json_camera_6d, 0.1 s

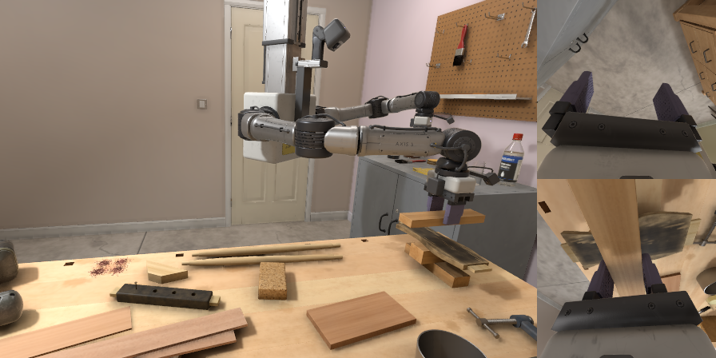R 428 88 720, -3 96 26, 22 26 -94, 44. L 665 -169 1289, -3 96 27, -62 19 -76, 94. Base. Camera 408, 3 -96 -27
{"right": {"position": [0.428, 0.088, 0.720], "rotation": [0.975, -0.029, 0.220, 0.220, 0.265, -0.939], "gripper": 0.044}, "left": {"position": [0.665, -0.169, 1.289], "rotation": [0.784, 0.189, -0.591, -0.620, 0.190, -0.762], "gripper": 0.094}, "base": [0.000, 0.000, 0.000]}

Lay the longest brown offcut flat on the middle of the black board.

{"right": {"position": [0.426, 0.088, 0.719], "rotation": [0.975, -0.029, 0.220, 0.220, 0.265, -0.939], "gripper": 0.034}, "left": {"position": [0.664, -0.168, 1.289], "rotation": [0.784, 0.190, -0.591, -0.620, 0.190, -0.761], "gripper": 0.094}, "base": [-0.001, -0.001, -0.002]}
